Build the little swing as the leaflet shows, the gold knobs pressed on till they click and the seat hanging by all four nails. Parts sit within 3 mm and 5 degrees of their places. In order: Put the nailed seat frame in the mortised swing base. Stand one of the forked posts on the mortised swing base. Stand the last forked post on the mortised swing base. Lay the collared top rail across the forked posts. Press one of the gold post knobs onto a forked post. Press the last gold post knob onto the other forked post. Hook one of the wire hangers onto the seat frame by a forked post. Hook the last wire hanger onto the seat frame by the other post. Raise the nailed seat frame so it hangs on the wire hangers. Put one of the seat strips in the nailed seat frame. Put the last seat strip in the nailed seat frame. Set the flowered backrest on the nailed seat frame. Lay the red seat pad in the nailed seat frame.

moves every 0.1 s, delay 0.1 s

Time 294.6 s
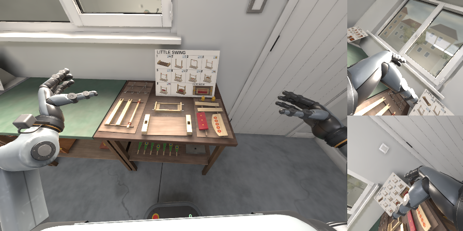C548 R592567322421504561561510579096t517487622i529606624m506607625r482607621e586611204 L421554333553502585581531449096t517513622i529394624m506393625r482393621e421622214

hold
R500498500 L500498500
R500492500e500493500 L500493500e500493500
R500485500e499484500 L500485500e500484499
R500479500e500479500 L500479500e500479500
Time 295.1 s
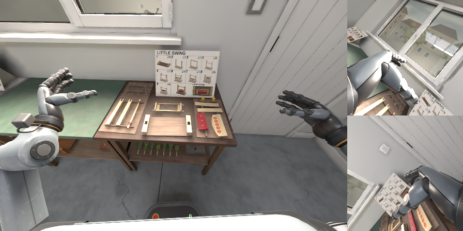C548 R592566322421504561561510579096t517487622i529606624m506607625r482607621e586611204 L421554333553502585581531449096t517513622i529394624m506393625r482393621e421622215

R500475500e503477500 L500475500e499480504
R500475500e503478500 L500475500e499480504
R500477500e501479500 L500477500e499480502
R500479500e500480500 L500479500e500480500
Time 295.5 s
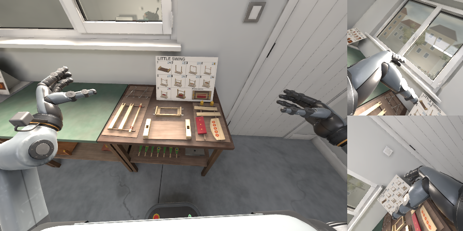C548 R592565322421504561561510579096t517487622i529606624m506607625r482607621e587611205 L421552333553502585581531449096t517513622i529394624m506393625r482393621e420622216

R500480500e499480500 L500480500e501480499
R500480500e499480500 L500480500e501479499
R500480500e499480500 L500480500e500479499
R500480500e499480499 L500480500e500479499
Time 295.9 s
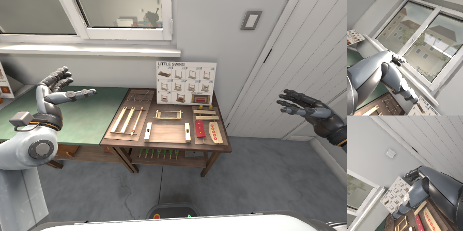C548 R592565322421504561561510579096t517487622i529606624m506607625r482607621e587611205 L421553333553502585581531449096t517513622i529394624m506393625r482393621e421622216

R500480500e499480499 L500480500e500479499
R500483500e497480499 L500483500e501479496
R500490500e496485499 L500489500e501482493
hold
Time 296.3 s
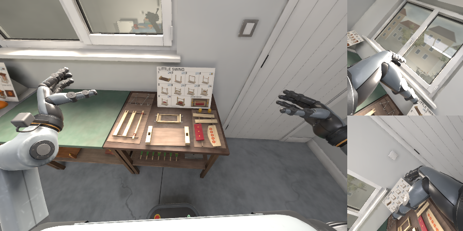C548 R592567322421504561561510579096t517487622i529606624m506607625r482607621e586611204 L421554333553502585581531449096t517513622i529394624m506393625r482393621e421622215

hold
R500499500
hold
hold
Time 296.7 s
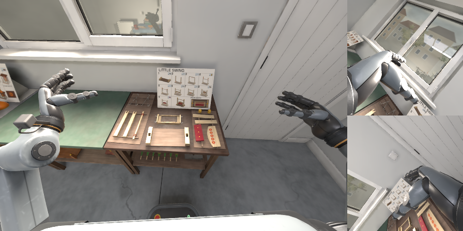C548 R592567322421504561561510579096t517487622i529606624m506607625r482607621e586611204 L421554334553502585581531449096t517513622i529394624m506393625r482393621e421622214

hold
Lr500504501
Lr502523500
Lr505557482
Lr504559456
Lr502537451
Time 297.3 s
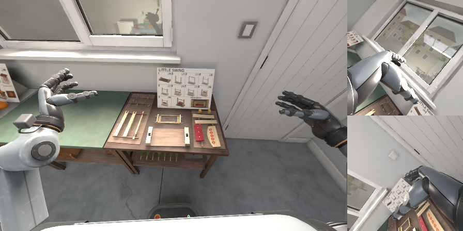C548 R592567322421504561561510579096t517487622i529606624m506607625r482607621e586611204 L421554334553502585581531449096t517513622i529394624m506393625r486438613e421622214

hold
Lr500502489
Lr500500494
hold
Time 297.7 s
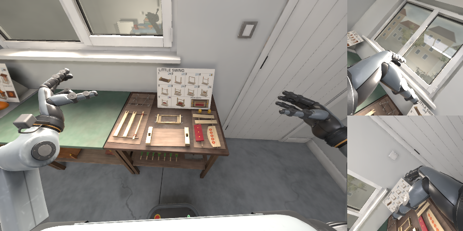C548 R592567322421504561561510579096t517487622i529606624m506607625r482607621e586611204 L421554334553502585581531449096t517513622i529394624m506393625r487461571e421622214

Rr500497501
Rr502477499
Rr505443481
Rr504441456
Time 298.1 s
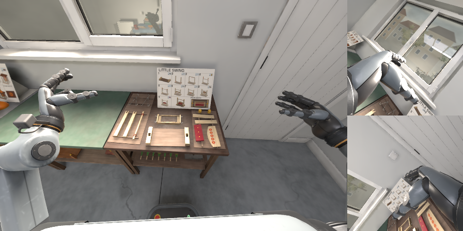C548 R592567322421504561561510579096t517487622i529606624m506607625r484590622e586611204 L421554334553502585581531449096t517513622i529394624m506393625r487460567e421622214

Rr502463451
hold
hold
Rr500500495
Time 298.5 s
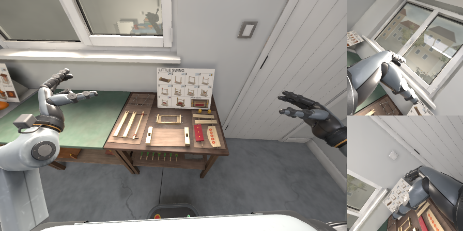C548 R592567322421504561561510579096t517487622i529606624m506607625r487540571e586611204 L421554334553502585581531449096t517513622i529394624m506393625r487460567e421622214

hold
R498500501500500502500
R496499504501500505500r500500499
R492497507502500510500
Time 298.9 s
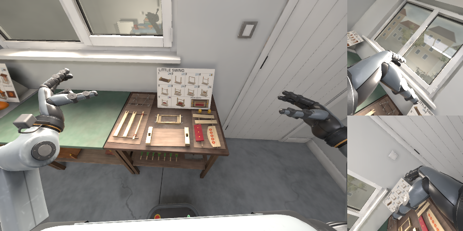C548 R592566322421502561561511579096t517487622i529606624m506607625r487540567e585612205 L421554334553502585581531449096t517513622i529394624m506393625r487460567e421622214

R488496510502500515500
R485495512503500521500e488509506
R482493514504500526500e485510507
R478490515505499530500e482512509
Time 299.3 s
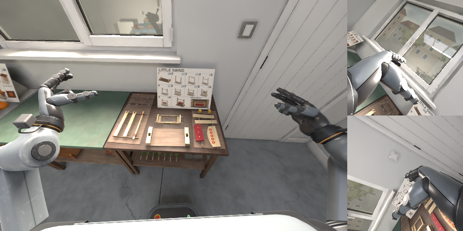C548 R587564327423479560556523580096t517487622i529606623m506607625r487540567e580616208 L421554334553502585581531449096t517513622i529394624m506393625r487460567e421622214

R475486515505498535500
R474483515505497540500
R475480515505495545500e474513517
R477476515506492552500e475512520
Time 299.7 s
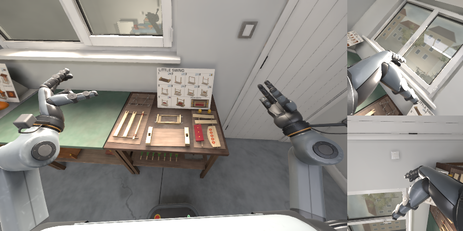C548 R577556334445436554534542584096t517487622i529606623m506607625r487540567e570622215 L421554334553502585581531449096t517513622i529394624m506393625r487460567e421622214

R482476514506489558500e475511523
R489479515505486563500
R494487518504484565500
R495497522502482566500
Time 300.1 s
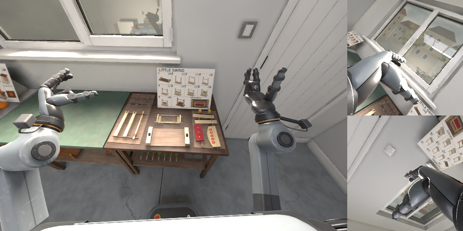C548 R573545340511410542477539589096t517487622i529606623m506607625r487540567e559626227 L421554334553502585581531449096t517513622i529394624m506393625r487460567e421622214

R492508527499481566500e493502530
R486517530497480565500e499501531
R477524532495480565500e498499532
R465530533492480563500e497498533
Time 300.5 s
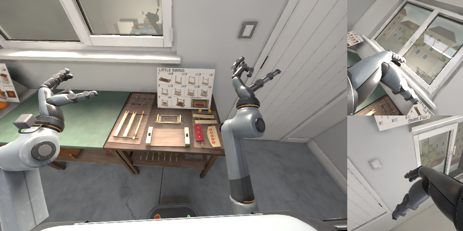C548 R571551353570455555435490575096t517487622i529606623m506607625r487540567e555626241 L421554334553502585581531449096t517513622i529394624m506393625r487460567e421622214

R454533530489482559500e497496532
R446535525486484555500e498495531
R440536519483487551500e498494530
R438540513480490547500e499493528
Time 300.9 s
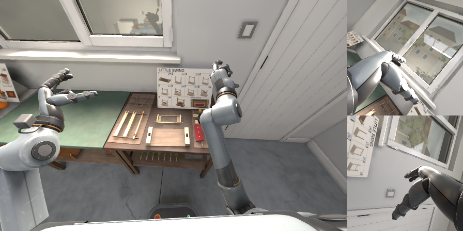C548 R550569366561528574446446565096t517487622i529606623m506607625r487540567e554625254 L421554334553502585581531449096t517513622i529394624m506393625r487460567e421622214

R439544507477493541500e501493525
R444549501474496535500e503493522
R453553496472500529500e505493519
R463556493472503523500e507494515
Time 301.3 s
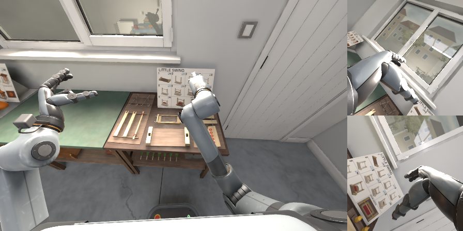C548 R523591368524578558474448581096t517487622i529606623m506607625r487540567e555621264 L421554334553502585581531449096t517513622i529394624m506393625r487460567e421622214

R474558491472505518500e509494512
R484557489473507514500e510495510
R492553488476508509500e510496508
R497545488480508506500e509497506
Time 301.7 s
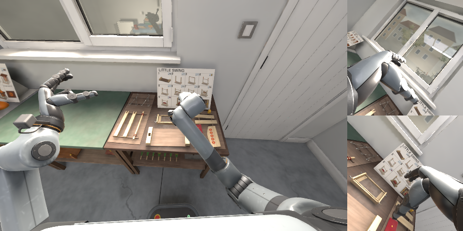C548 R512618363505598520493480598096t517487622i529606623m506607625r487540567e559619268 L421554334553502585581531449096t517513622i529394624m506393625r487460567e421622214

R500535490483508504500e507497504
R502526492487506503500e506497503
R502516494492504502500e504498502
R502508496496502500500e502500501
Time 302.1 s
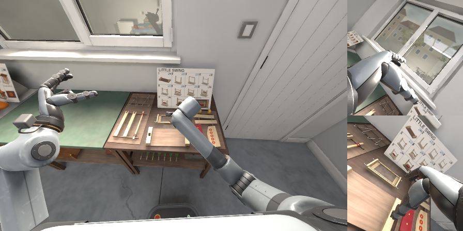C548 R512632358500600497504503600096t517487622i529606623m506607625r487540567e562618269 L421554333553502585581531449096t517513622i529394624m506393625r487460567e421622214

R501502499e501500501
R500500500500500500500
hold
hold
R495502507t500504501i500496501m500496500
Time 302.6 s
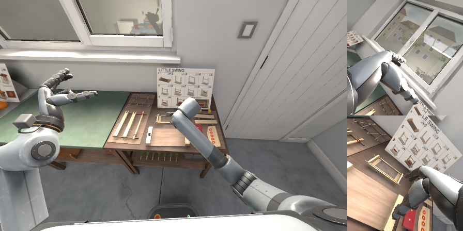C548 R512633357500600495505505600096t517487622i529606623m506607625r487540567e562618269 L421554334553502585581531449096t517513622i529394624m506393625r487460567e421622214

R488505515t500505502i500498501m500497501r500500499
R481507523t500519504i499491503m500490501r500500498e494488523
R476509529t500501501i500499501m500498500r500501500e493483529
R473511534r500500501e489479532
